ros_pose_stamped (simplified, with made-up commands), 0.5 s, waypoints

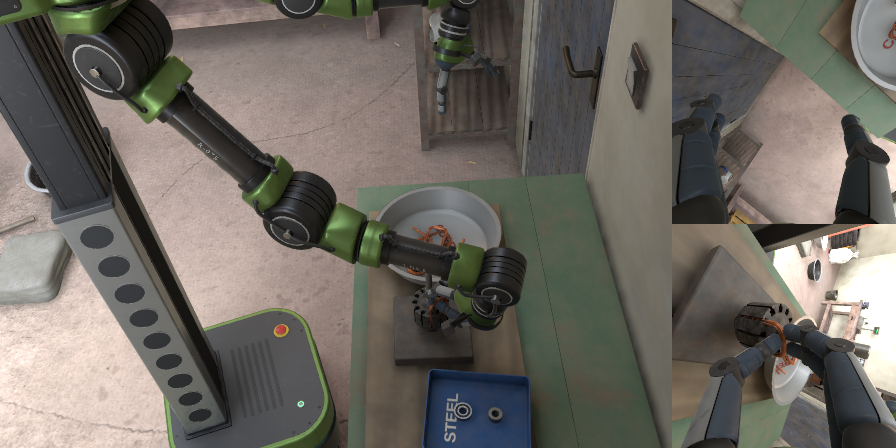R 484 -417 147, -37 72 -59, -26 53 81, 0, tips 0 -10 144, 12 7 146, -12 8 146. L 735 40 255, 26 -6 -96, -94 -25 -24, 126, tips 0 75 145, 12 -74 147, -12 -74 147. Base. Camera 226 -1173 1232, 9 69 -72, 95 -26 -14
right_pose: {position: {x: 0.4845, y: -0.4167, z: 0.1466}, orientation: {x: 0.208, y: -0.866, z: -0.441, w: 0.109}}
right_gripper: {position: 0.0004}
right_thumb: {thumb_x: 0.0000, thumb_y: -0.0099, thumb_z: 0.1445}
right_index: {index_x: 0.0115, index_y: 0.0072, index_z: 0.1460}
right_middle: {middle_x: -0.0115, middle_y: 0.0080, middle_z: 0.1458}
left_pose: {position: {x: 0.7350, y: 0.0398, z: 0.2547}, orientation: {x: -0.781, y: 0.609, z: -0.124, w: 0.058}}
left_gripper: {position: 0.1261}
left_thumb: {thumb_x: 0.0000, thumb_y: 0.0752, thumb_z: 0.1454}
left_index: {index_x: 0.0115, index_y: -0.0741, index_z: 0.1465}
left_middle: {middle_x: -0.0115, middle_y: -0.0741, middle_z: 0.1465}
base: {forward: 0.0000, left: 0.0000, turn_left: 0.000}

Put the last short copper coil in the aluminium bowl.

right_pose: {position: {x: 0.4843, y: -0.4154, z: 0.1832}, orientation: {x: 0.208, y: -0.866, z: -0.441, w: 0.109}}
right_gripper: {position: 0.0000}
right_thumb: {thumb_x: 0.0000, thumb_y: 0.0038, thumb_z: 0.1376}
right_index: {index_x: 0.0115, index_y: -0.0037, index_z: 0.1408}
right_middle: {middle_x: -0.0115, middle_y: -0.0016, middle_z: 0.1415}
left_pose: {position: {x: 0.7347, y: 0.0402, z: 0.2549}, orientation: {x: -0.781, y: 0.609, z: -0.124, w: 0.058}}
base: {forward: -0.0002, left: 0.0000, turn_left: 0.000}
